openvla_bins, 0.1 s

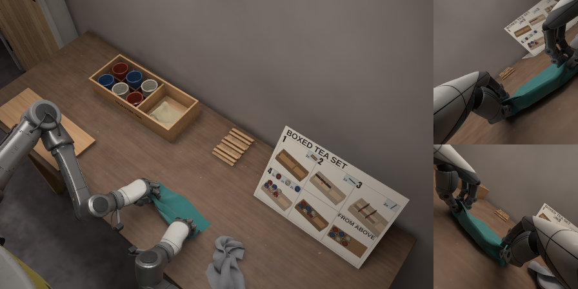R -110 290 1339, 22 23 95, 46 -88 10, 0, tips 18 45 133, 25 61 135, 6 60 135, -11 56 131. L -223 189 1414, 33 30 90, -70 72 1, 0, tips 18 -46 132, 24 -60 135, 7 -62 134, -11 -57 132. Base. Camera 1300, -2 -56 -83

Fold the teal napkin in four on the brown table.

127 130 129 129 129 128 0 128 128 128 128 128 128 128 128 128 128 128 128 127 129 128 129 129 127 0 128 128 128 128 128 128 128 128 128 128 128 128 128 128 128
